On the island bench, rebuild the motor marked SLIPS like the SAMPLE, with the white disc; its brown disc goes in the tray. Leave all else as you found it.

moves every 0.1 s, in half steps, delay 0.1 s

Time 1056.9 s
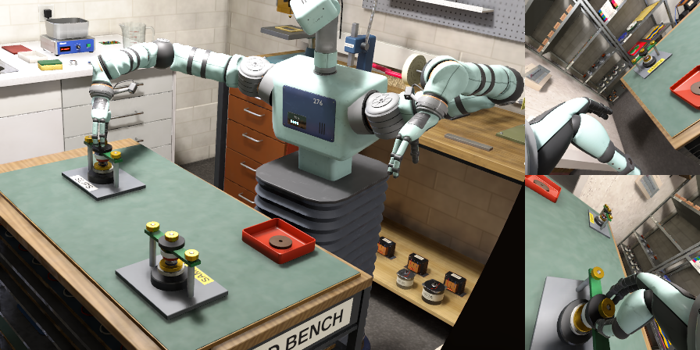C523 R398656660500600501507501400034t512516604i521563605m505563605e424616748 L579620562500600500564500577081t513510603i518411604m503410605e648591627

R502496501498410499500t500502500i500498500m500498500
R502496501500430500500t500504500i500495500m500496500
R504496501502454501500t500504500e504520439
R503496503501496502500i500495500m500496500
R501500504502536501500t500503500i500501500m500496500
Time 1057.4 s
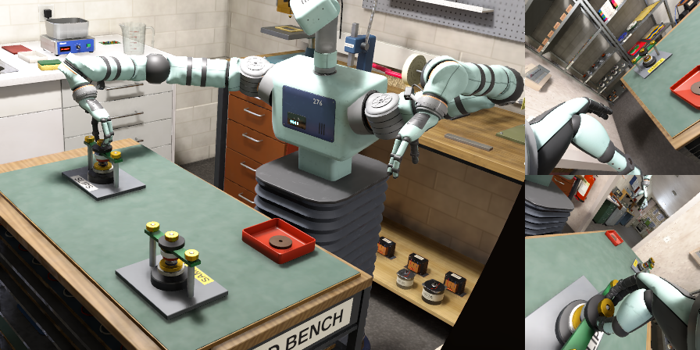C523 R398656659501600500573499431025t513521604i520558605m505558605e423624731 L579621562500600500564500577081t513510603i518411604m503410605e648590628

R501498504500566500500t500501500i500499500m500499500
R501498504500586500500t501507499i499496499m500497499
R501498504500600500500t502512497i499493498m500495498
R503498503499606502500t501512496i499493498
R504498501499608502500t501512497i499491498m500492498
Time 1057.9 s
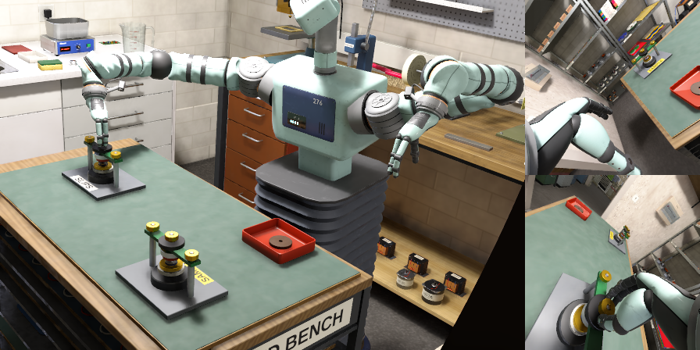C523 R398657660500600501518501402021t513524604i520557605m505557605e424621746 L579620562500600500564500577081t513510603i518411604m503410605e648590628

R504496501498610499500
R504496501498610499500
R504498501499610502500
R502498501499610502500
R502496501499612502500
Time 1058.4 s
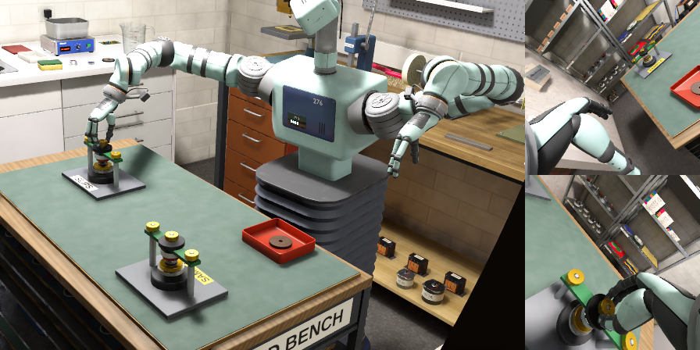C523 R398657660501600501425501434020t512524604i520556605m506556605e425613749 L579620562500600500564500577081t513510603i518411604m503410605e648591627

R502498501499612502500
R502498499501608502500e504472403
R502496499501600502500i499493499m499495498
R500496500501590502500t502508498i499495499m500497499
R500496500501572502500t501502500i500499500m500499500
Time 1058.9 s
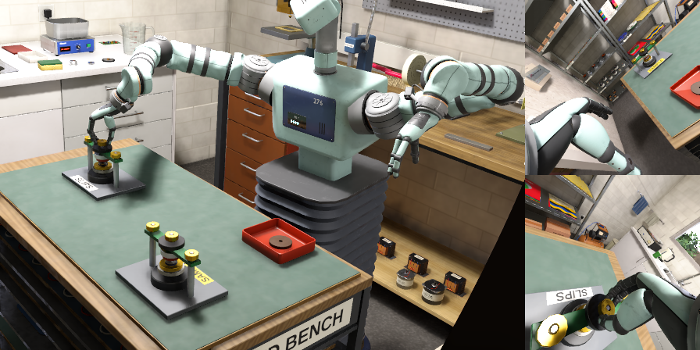C523 R398657660501600500404501530020t512523604i520556605m505555605e425608728 L579620562500600500564500577081t513510603i518411604m503410605e648590628

R502498501501550502500t500499500i500501500m501500500e520462448 Le499502498
R501498502500526500500t501499500i500501500m500501500
R499496502500510500500t501498500i500502500m500501500
Rt501498500i500502500m500502500
Rt501494500i500506500m500506500
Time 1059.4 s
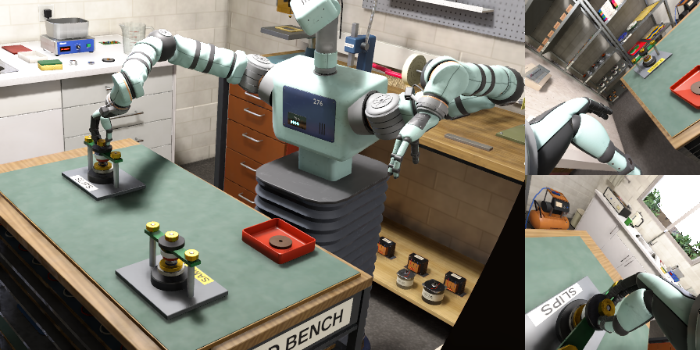C523 R398657659501600500423500564024t512521604i520558606m506558606e429601717 L579621562500600500564500577081t513510603i518411604m503410605e648591628

Ri500504499m500506499
hold
Ri500501500m500501500
R501496504500492500500
R501498504500472500500
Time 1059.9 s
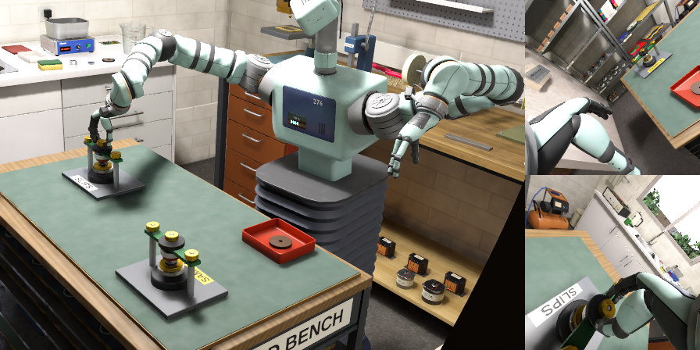C523 R398657659500600501424500565035t512516604i520563605m506564605e429601717 L579621562500600500564500577081t513510603i518411604m503410605e648591628

R501498502498450499500
R501498504498428499500
R500498506500412500500
R500498506500400500500
R499498504498392499500
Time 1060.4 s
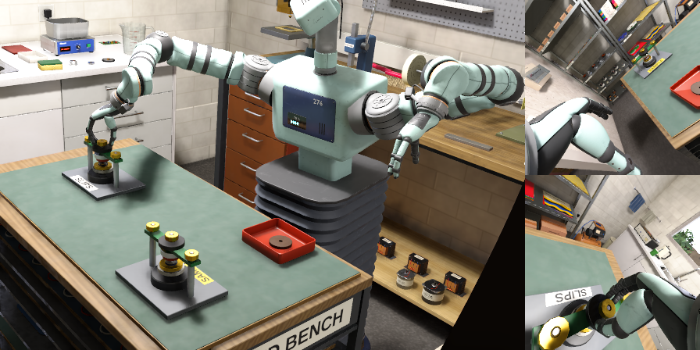C523 R398657660500600501400500506035t512515604i520563606m506563605e425607736 L579620562500600500564500577081t513510603i518411604m503410605e648591628

R499498502498390499500e502514582
R501496504498392499500
R501496504498392499500
R499498502498390499500
R498498501499390498500
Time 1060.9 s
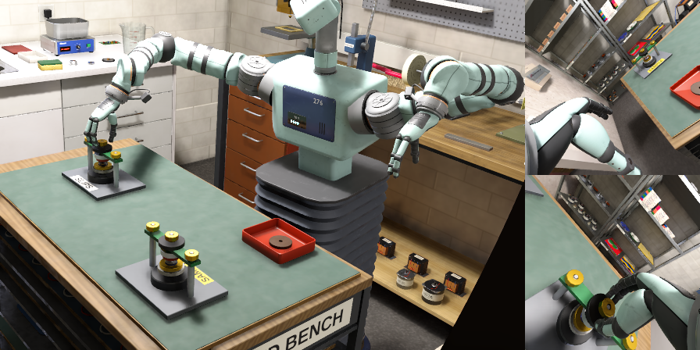C523 R399657660499600501436501423035t512515604i520563606m506563605e426610751 L579620562500600500564500577081t513510603i518411604m503410605e648590628

R496498501499392498500
R498498499499392498500
R500498500498394499500t500501500i500499500m500499500
R502496501498400499500t501506499i499496499m500497499
R502496501500414500500t500505500i500495500m500495500
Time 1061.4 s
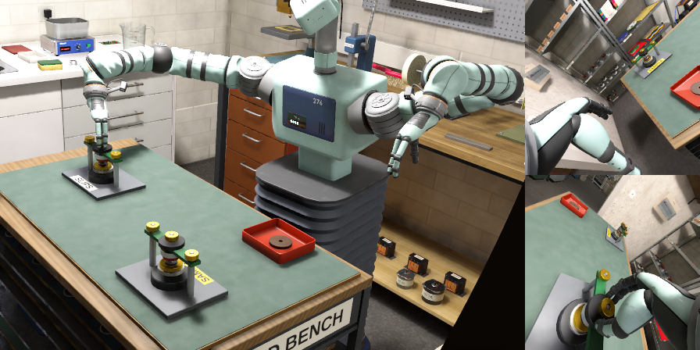C523 R398657660500600500533500405035t512515604i520563606m506563605e424619744 L579620562500600500564500577081t513510603i518411604m503410605e648590628

R502496501499434502500t500504500i500495500m500495500e500518423
R504498501501468502500t500503500i500496500m500496500e501518456
R503498503502510501500t500503500i500496500m500496500
R501498504502544501500t500503500i500499500
R500498506502572501500i500498500
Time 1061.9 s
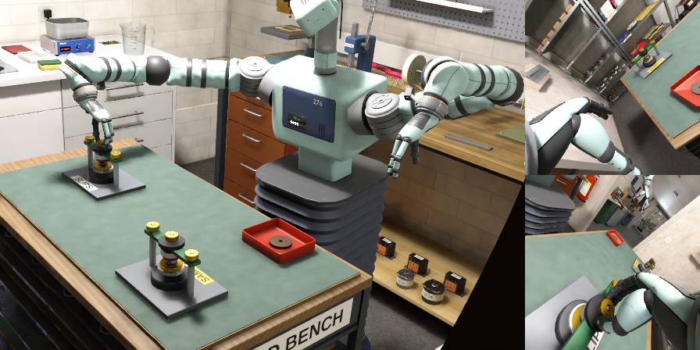C523 R398656660500600500569500428024t513521604i520557605m506557605e423623732 L579621561500600500564500577081t513510603i518411604m503410605e648591628

R501498504500590500500t501508498i499495499m499496498
R501498504500602500500t501513497i499492498m499493497
R501498502500608500500
R501498502498610501500t501513497i499491498m500491497
R501498502498610501500
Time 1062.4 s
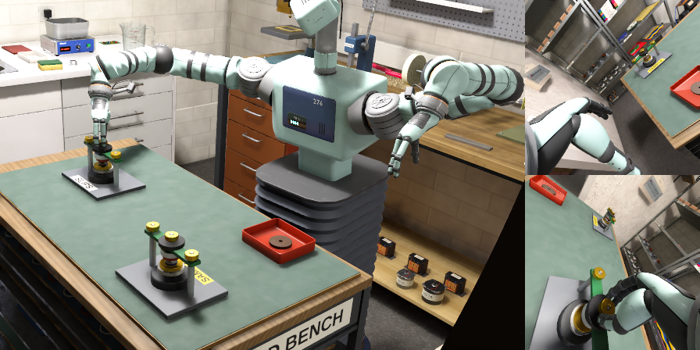C523 R398657660500600502491502400020t513523604i520556605m505557605e425618750 L579620562500600500564500577081t513510603i518411604m503410605e648591628

R501498502498610499500
R501498502498610501500t501512496
R502498501499610502500t501510497i498493498
R502498501499610502500t501509497m500493498
R501498502501610502500t501509498i499494498
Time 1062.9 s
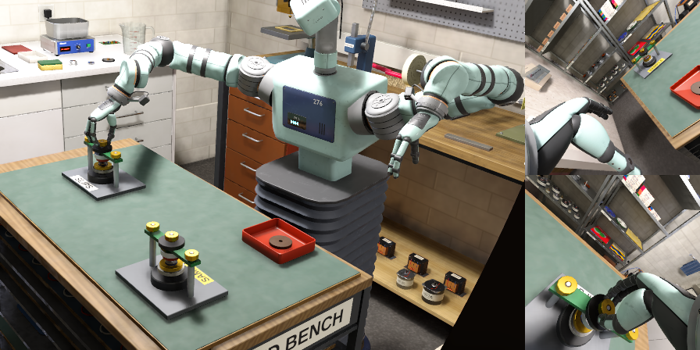C523 R398657660501600500410501457020t513523604i521556606m505556605e425612745 L579621562500600500564500577081t513510603i518411604m503410605e648591628

R501498502502606501500t501511497e506472406
R502498501502600501500t501513497i499493498m499493498
R502496501501586502500t500507498i499496499m500496498
R502498501501564502500t500501500i499500500m500499500
R501498502500542500500t500499500i500501500m500501500e520466454 Le499502496
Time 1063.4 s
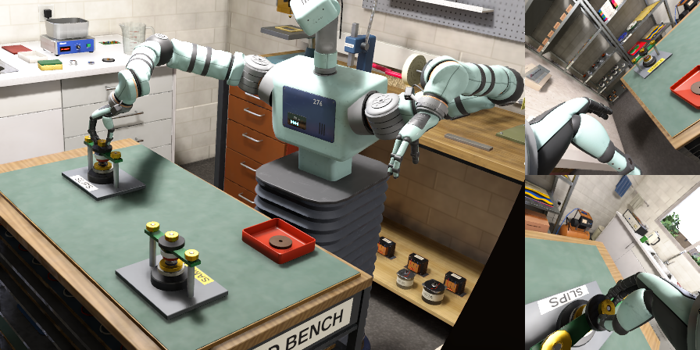C523 R398657659500600500415500553020t512523604i520555605m506556605e427604720 L579621562500600500564500577081t513510603i518411604m503410605e648591628

R501496502500520500500t501498500i500502500m500501500
Rt501498500i500502500m500502500
Rt501497500i500503500m500502500
Rt500495500i500506500m500506500
Rm500505500
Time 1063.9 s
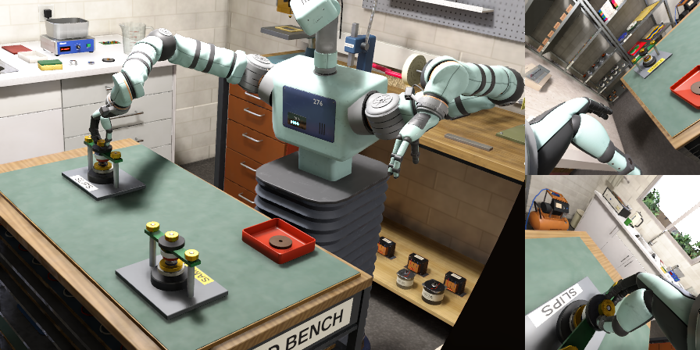C523 R398657659500600500423500564026t513520604i520558605m506559606e429601717 L579621562500600500564500577081t513510603i518411604m503410605e648591628

Ri500503500m500503500
hold
R501498504500490500500
R501498504500472500500
R501498502500448500500
